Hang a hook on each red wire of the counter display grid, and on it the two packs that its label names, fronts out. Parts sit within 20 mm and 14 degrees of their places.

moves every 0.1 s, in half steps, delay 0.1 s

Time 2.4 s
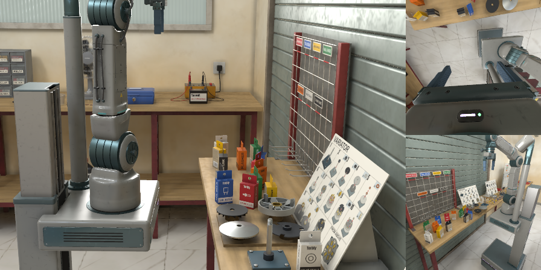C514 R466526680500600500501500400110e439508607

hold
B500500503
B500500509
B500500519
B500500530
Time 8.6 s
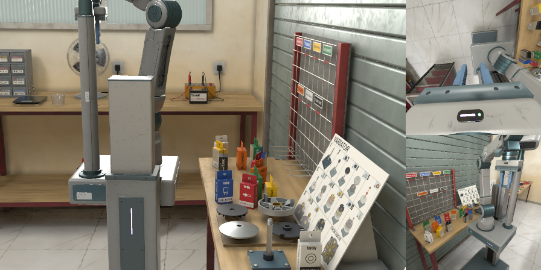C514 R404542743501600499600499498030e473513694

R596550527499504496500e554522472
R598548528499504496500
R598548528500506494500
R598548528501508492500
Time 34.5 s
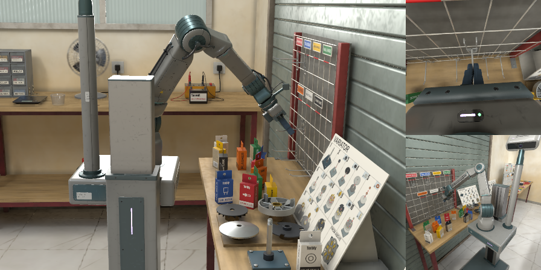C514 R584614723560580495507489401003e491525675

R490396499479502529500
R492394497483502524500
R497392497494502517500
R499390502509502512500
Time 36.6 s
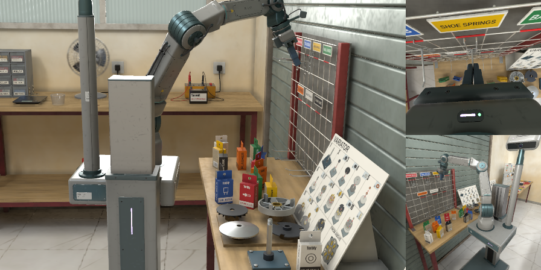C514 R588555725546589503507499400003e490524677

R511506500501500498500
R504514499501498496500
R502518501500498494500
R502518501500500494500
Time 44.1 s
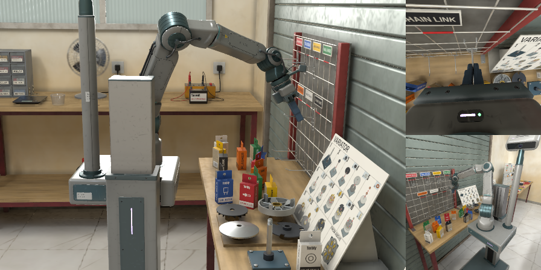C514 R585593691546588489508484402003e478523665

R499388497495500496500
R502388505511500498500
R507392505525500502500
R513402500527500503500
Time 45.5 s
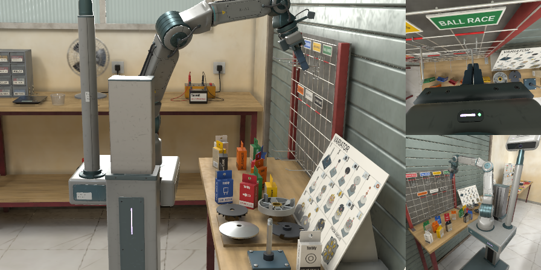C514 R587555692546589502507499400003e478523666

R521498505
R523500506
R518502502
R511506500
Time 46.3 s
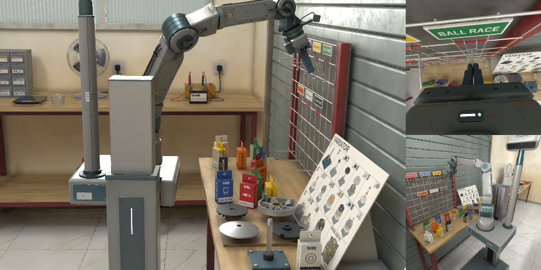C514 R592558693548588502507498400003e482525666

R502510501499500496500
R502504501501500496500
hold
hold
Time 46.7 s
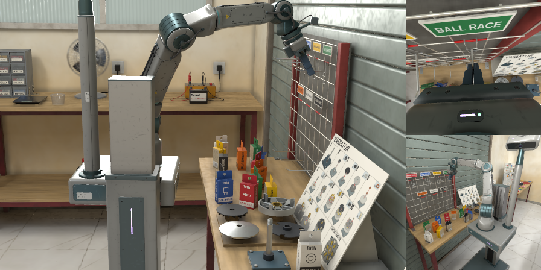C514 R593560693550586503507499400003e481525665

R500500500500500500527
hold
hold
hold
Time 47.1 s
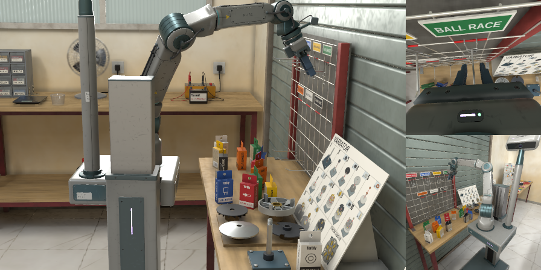C514 R593560693550586503507499400030e481525665

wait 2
R485496499
R471494498
R456498497e460488492
R449512501e453488490
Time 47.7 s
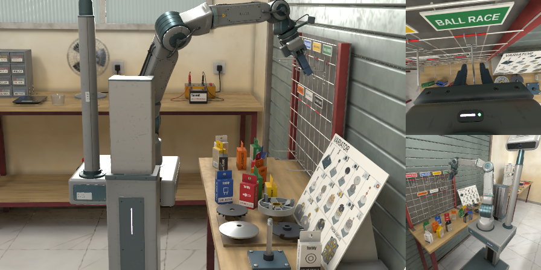C514 R587559693550586503507499400030e475523664

R449542507
R449570514
R460592518499500502500
R472602520
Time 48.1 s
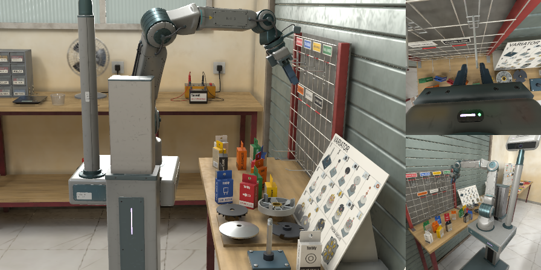C514 R577572695550586502507499400030e465520663

R486608523
R495608521e518502504
R505608523e535506508
R513610524e549506513
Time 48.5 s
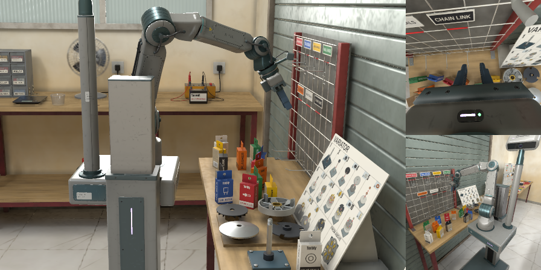C514 R576595699550587502507499400030e469521665

R519608526e560510517
R523606525
R526606524
R526604522
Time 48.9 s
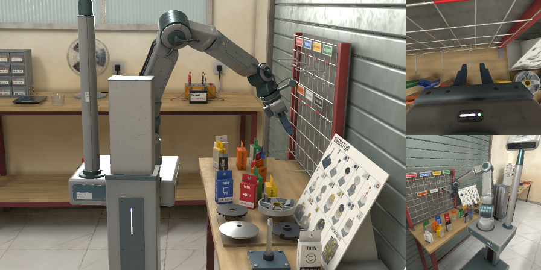C514 R580618705550587503508499400030e483524669

R528598518
R530586512
R525564509
R518542504e537530490
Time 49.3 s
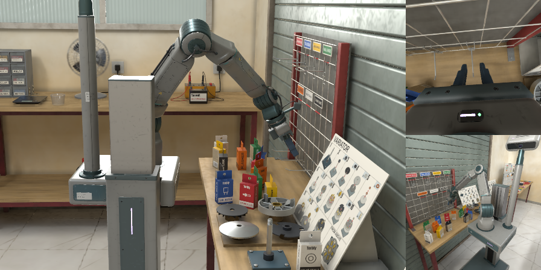C514 R586637708550587503508499400030e497531672

R508520501e520524479
R504506499e509516480
hold
R500500500
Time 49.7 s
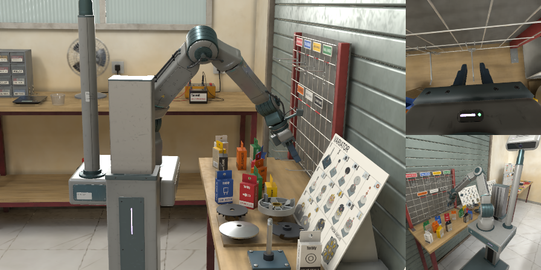C514 R587639708550587503507499400030e500534668

hold
R500500500
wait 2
R506516502
R511534504
R517548506503500499500e535544478
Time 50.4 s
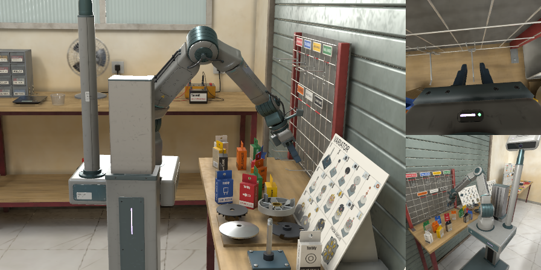C514 R588642708550587503508499400030e503536668

R516552503e536552470
R511546500
R508534503
R504518501
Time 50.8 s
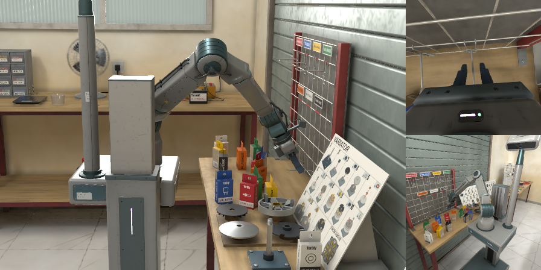C514 R591652709550586504508500400030e509545664

hold
hold
R499498502500500500470
hold
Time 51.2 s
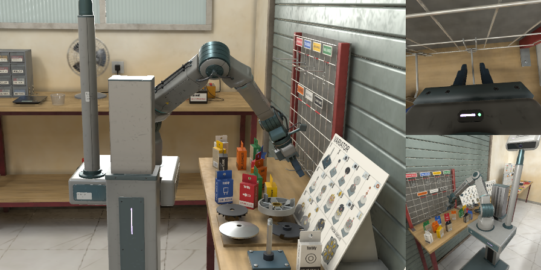C514 R591653709550586504508500400030e510546664

R500500500
hold
hold
hold
R500492500
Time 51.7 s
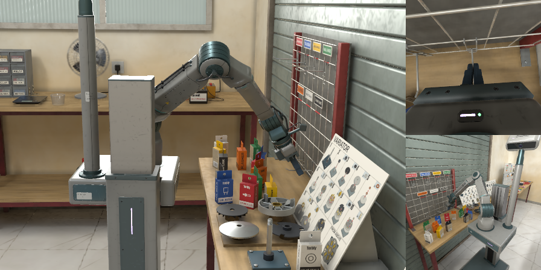C514 R591653709551586504508500400003e510546664

R498484499
R498476499
R496474501
R485472499
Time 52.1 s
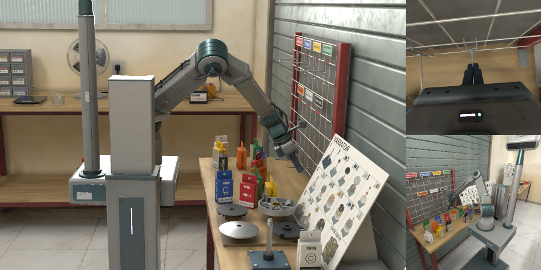C514 R591649709550586504508500400003e507543664

R475472498
R475458498499500497500
R482442498498500493500
R487428500497500490500e450448523
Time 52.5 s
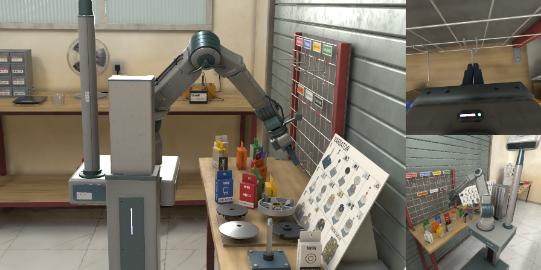C514 R586640708553585503508499400003e500536665

R494420498495500490500
R497416497489500500500
R497416497488500515500
R494426500502500520500
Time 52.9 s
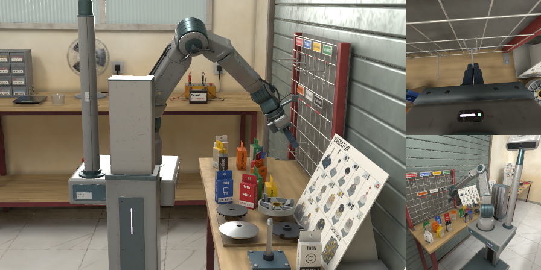C514 R585622708552585497508492401003e491527669

R494434504515500518500
R499432502514500509500
R504428501504500501500
R506440502
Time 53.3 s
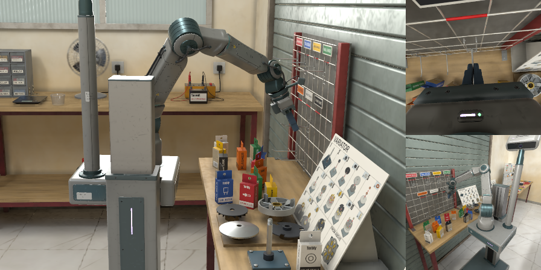C514 R585608708545589504508500400003e486527664

R506458502
R504478499
hold
R500498500
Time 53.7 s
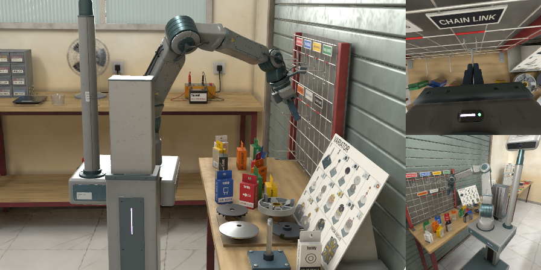C514 R586602708546589503508499400003e485526665

hold
hold
R512498502
R522498504501500498500
R525500502
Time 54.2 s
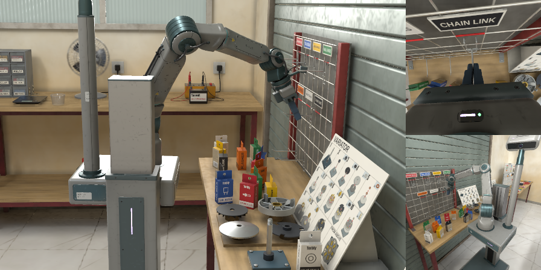C514 R588601709546589503508500400003e487527665

R519500500
R511506500
R506514500501500498500
R502518501499500496500
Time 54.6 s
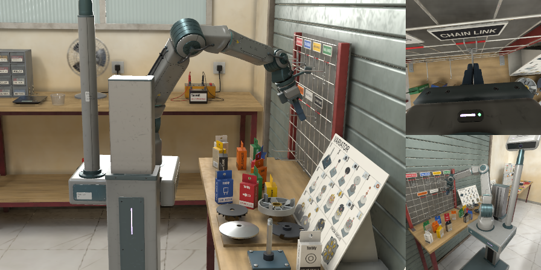C514 R591603709547588503508500400003e489529665

R501518503500500494500
R502514501500500494500
R502512501501500496500
hold
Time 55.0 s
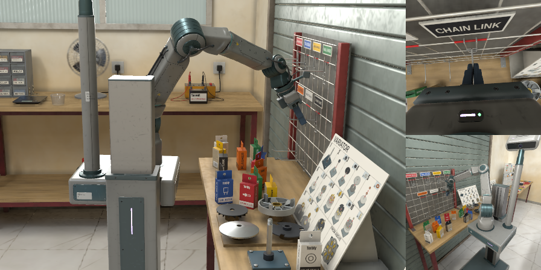C514 R591606709550586504508500400003e489528666

R500502500501500498500
hold
hold
R500500500500500500527
hold
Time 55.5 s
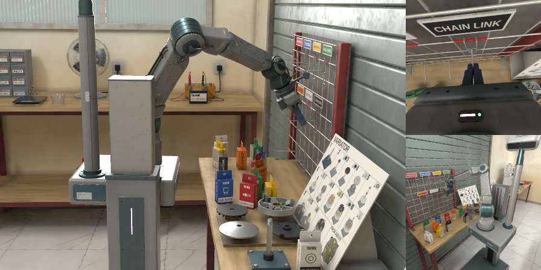C514 R591606709551586504508500400003e489528666

hold
hold
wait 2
R485496499
R471492498
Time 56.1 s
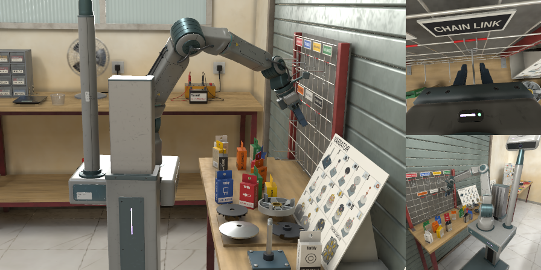C514 R591606709551586504508500400030e488528666

R458494500
R451502502
R452522509
R457544519
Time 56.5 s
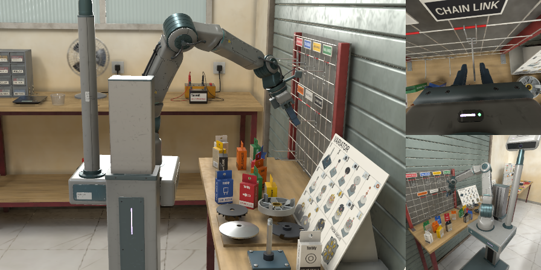C514 R582606709551586504508500400030e480523667

R467558539
R478562556e528496540
R492562571e551506543
R506560580e568518543
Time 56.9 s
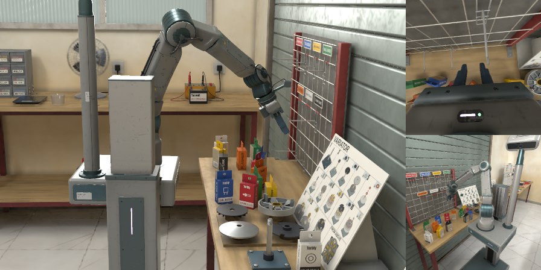C514 R576618718551586504508500400030e486522675

R517558584499500502500
R525556581
R530554566
R531552549
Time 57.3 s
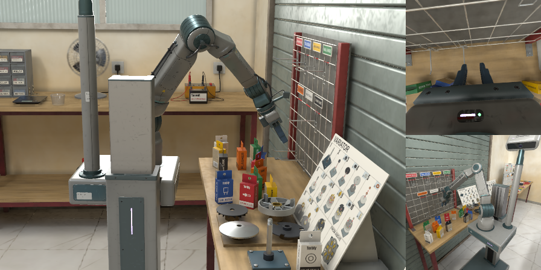C514 R580630735550586503508499400030e502529683

R526542528
R517530512
R508516503
R504506501
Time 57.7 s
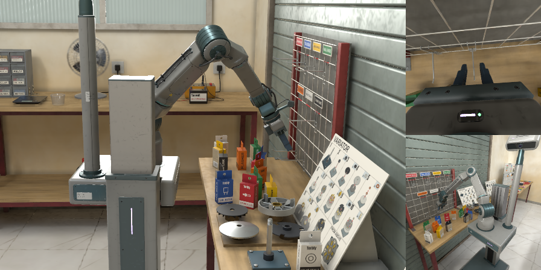C514 R585639741550587503508499400030e510535686

hold
R500500500
hold
hold
R506516500
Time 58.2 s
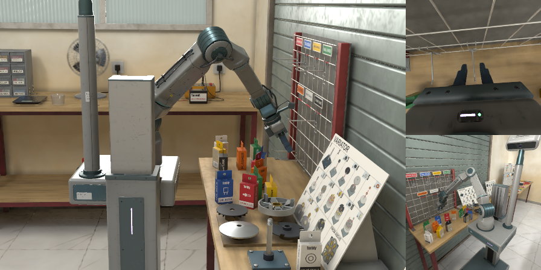C514 R585639741550586503508499400030e510535686

R512534502e528530493
R516548502e539546484
R516552502e540548489
R513546500e532538494
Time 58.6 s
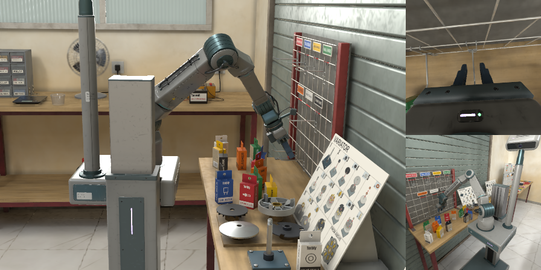C514 R588648741550587503508499400030e517543684

R508534503e524532492
R502518501e514522490
hold
hold
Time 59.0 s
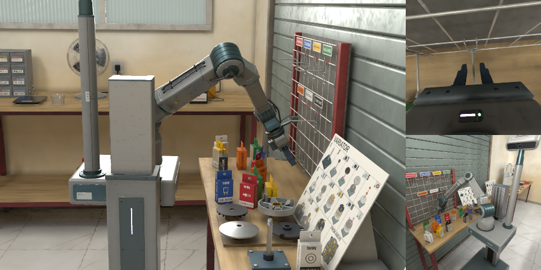C514 R589653741550586503508499400030e521548682

R500498500500500500470
hold
hold
hold
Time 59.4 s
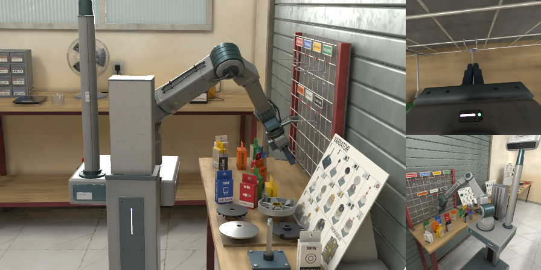C514 R589653741550586503508499400003e520548682

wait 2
R500492500
R500484500
R498476499
R496474501
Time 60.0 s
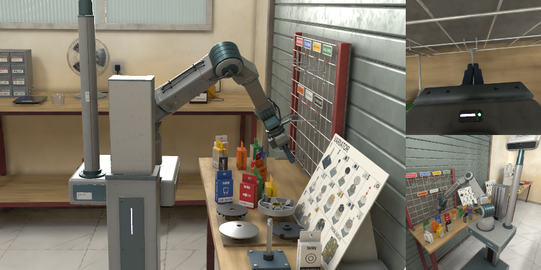C514 R589650741550587503508499400003e519546682

R485474499
R475472498
R473456497
R477438498
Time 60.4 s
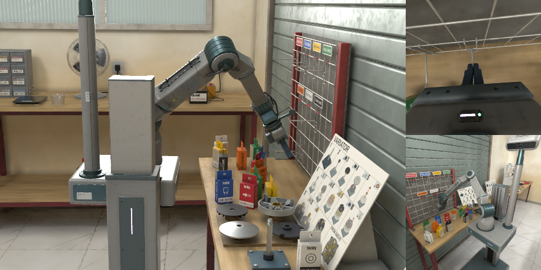C514 R585643741550586503508500400003e514540681

R484420498499500502500
R485406499499500504500
R492396499500500506500
R496392501500500506500
